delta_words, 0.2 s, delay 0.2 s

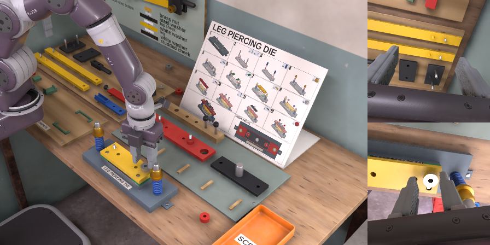R -107 849 943, 0 100 0, 89 0 -45, 36. L -510 777 1557, 0 100 1, -71 0 70, 94. Base. Camera 934, 0 61 79, 100 0 0

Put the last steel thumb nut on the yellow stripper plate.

R left 5 up 23 away 55 ccw 16 L right 0 tipaway 0 B500500500
